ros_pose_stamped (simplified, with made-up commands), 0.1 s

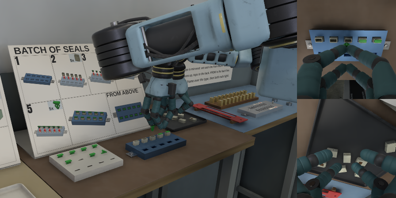R 450 -281 43, 3 -20 -98, 98 19 -1, 37, tips 19 -26 111, 19 27 111, -19 16 131, -19 -16 131. L 395 -53 78, 0 1 -100, -29 -96 -1, 0, tips 19 7 130, 19 -7 131, -19 -6 130, -19 6 130. Base. Camera 2 727 394, 46 -84 -27, -86 -50 8
right_pose: {position: {x: 0.4499, y: -0.2808, z: 0.0427}, orientation: {x: 0.633, y: 0.768, z: -0.067, w: 0.074}}
right_gripper: {position: 0.0369}
right_thumb: {thumb_x: 0.0186, thumb_y: -0.0265, thumb_z: 0.1108}
right_index: {index_x: 0.0186, index_y: 0.0266, index_z: 0.1109}
right_middle: {middle_x: -0.0186, middle_y: 0.0165, middle_z: 0.1308}
right_ring: {ring_x: -0.0186, ring_y: -0.0163, ring_z: 0.1307}
left_pose: {position: {x: 0.3950, y: -0.0535, z: 0.0777}, orientation: {x: -0.989, y: 0.145, z: 0.003, w: 0.006}}
left_gripper: {position: 0.0000}
left_thumb: {thumb_x: 0.0185, thumb_y: 0.0072, thumb_z: 0.1305}
left_index: {index_x: 0.0186, index_y: -0.0074, index_z: 0.1309}
left_middle: {middle_x: -0.0186, middle_y: -0.0059, middle_z: 0.1304}
left_ring: {ring_x: -0.0186, ring_y: 0.0056, ring_z: 0.1304}
base: {forward: 0.0000, left: 0.0000, turn_left: 0.000}

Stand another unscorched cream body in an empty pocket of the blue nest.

right_pose: {position: {x: 0.4524, y: -0.2829, z: 0.0376}, orientation: {x: 0.645, y: 0.757, z: -0.067, w: 0.079}}
right_gripper: {position: 0.0365}
right_thumb: {thumb_x: 0.0186, thumb_y: -0.0262, thumb_z: 0.1106}
right_index: {index_x: 0.0186, index_y: 0.0261, index_z: 0.1102}
right_middle: {middle_x: -0.0186, middle_y: 0.0168, middle_z: 0.1309}
right_ring: {ring_x: -0.0186, ring_y: -0.0166, ring_z: 0.1308}
left_pose: {position: {x: 0.3934, y: -0.0575, z: 0.0763}, orientation: {x: -0.989, y: 0.145, z: 0.000, w: 0.002}}
left_thumb: {thumb_x: 0.0185, thumb_y: -0.0003, thumb_z: 0.1271}
left_index: {index_x: 0.0186, index_y: 0.0041, index_z: 0.1253}
left_middle: {middle_x: -0.0186, middle_y: 0.0046, middle_z: 0.1253}
left_ring: {ring_x: -0.0186, ring_y: -0.0049, ring_z: 0.1252}
